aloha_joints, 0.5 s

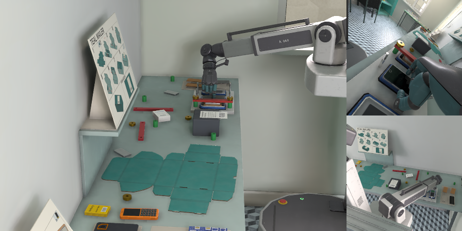R joints 22 73 142 33 -97 -122, 561 -105 27, -6 4 -100, -14 99 5, 24, tips 16 18 106, 17 78 105, 6 36 86, -8 31 75, -18 32 66. Torso joints 697. Base. Camera 271 2451 941, 17 -91 -37, -98 -19 0
[0.382, 1.282, 0.142, 0.572, -1.696, -2.122, 0.25, 0.016, 0.018, 0.106, 0.017, 0.078, 0.105, 0.006, 0.036, 0.086, -0.008, 0.031, 0.075, -0.018, 0.032, 0.066, 0.697, 0.000, 0.000, 0.000]

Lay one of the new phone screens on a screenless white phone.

[0.380, 1.328, 0.124, 0.567, -1.683, -2.094, 0.25, 0.016, 0.018, 0.106, 0.017, 0.077, 0.105, 0.006, 0.036, 0.086, -0.008, 0.031, 0.078, -0.018, 0.032, 0.070, 0.697, 0.000, 0.000, 0.000]
